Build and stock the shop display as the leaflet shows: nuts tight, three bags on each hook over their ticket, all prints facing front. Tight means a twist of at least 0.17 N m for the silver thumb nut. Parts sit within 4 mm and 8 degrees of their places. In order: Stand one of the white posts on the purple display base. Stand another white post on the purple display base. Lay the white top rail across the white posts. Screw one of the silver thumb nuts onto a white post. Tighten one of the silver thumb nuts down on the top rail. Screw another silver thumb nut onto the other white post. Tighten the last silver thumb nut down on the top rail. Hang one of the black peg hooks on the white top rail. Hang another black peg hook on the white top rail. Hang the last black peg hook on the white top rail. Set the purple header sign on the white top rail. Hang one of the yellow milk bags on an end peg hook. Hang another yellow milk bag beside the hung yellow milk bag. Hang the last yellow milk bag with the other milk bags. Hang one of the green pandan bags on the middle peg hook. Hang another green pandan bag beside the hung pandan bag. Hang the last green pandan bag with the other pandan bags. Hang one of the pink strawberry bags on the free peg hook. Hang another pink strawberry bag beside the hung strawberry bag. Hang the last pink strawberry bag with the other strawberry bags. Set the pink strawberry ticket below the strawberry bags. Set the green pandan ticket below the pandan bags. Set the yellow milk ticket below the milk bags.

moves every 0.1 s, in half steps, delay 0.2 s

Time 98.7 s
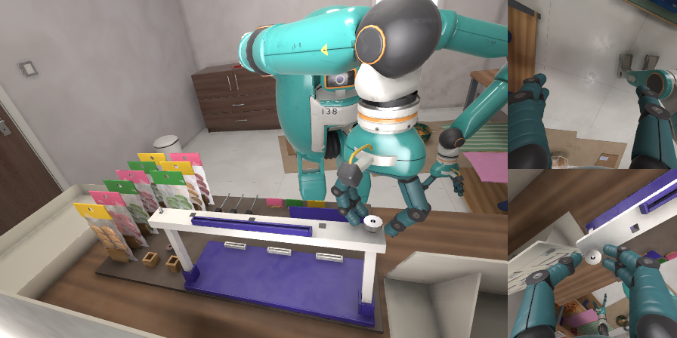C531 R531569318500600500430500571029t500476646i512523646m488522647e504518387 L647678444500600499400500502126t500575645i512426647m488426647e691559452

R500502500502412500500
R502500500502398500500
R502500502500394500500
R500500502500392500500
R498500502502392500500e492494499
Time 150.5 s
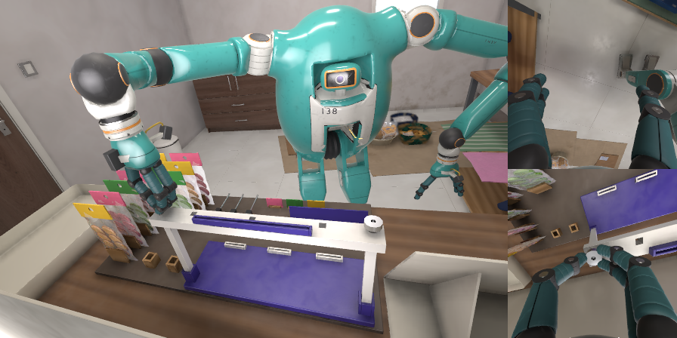C531 R440568347499600500573501432013t500484645i512514647m488514646e432518421 L647678444500600499400500502126t500575645i512426647m488426647e691559452

R502500502498608500500
R502498500498608500500
R502498500498608500500e500494500
R502500500500608500500
R502498500498610500500
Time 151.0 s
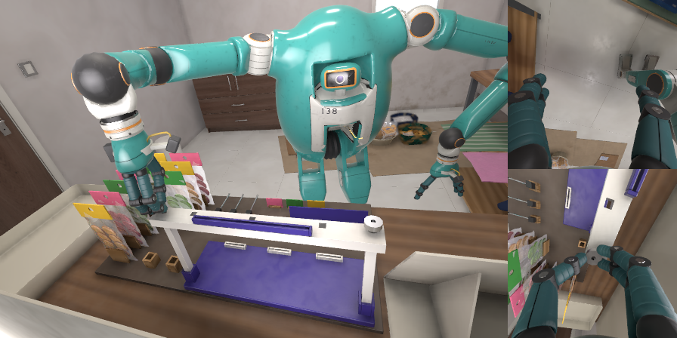C531 R440568347499600499491499400013t500484645i512514647m488514647e431518421 L647678444500600499400500502126t500575645i512426647m488426647e691559452

R500498500498610500500
R500500500498608500500e502492498
R500500498500608500500t500516493i500487495m500488495
R500498498498608500500m500487495
R500500500498608500500t500517493i500486495
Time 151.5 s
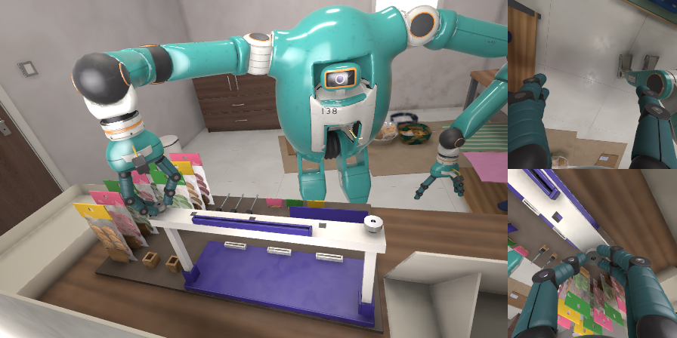C531 R440568347499600499407499464013t500484645i512514647m488514647e432517421 L647678444500600499400500502126t500575645i512426647m488426647e691559452

R500500500498610500500t500516493i500487495m500488495
R500500500500610500500t500513495i500489496m500490496
R500500498500608500500t500515494i500488496m500489496e502494500
R500500498498598500500t500517493i500487495m500487495
R500498500498580500500i500486494
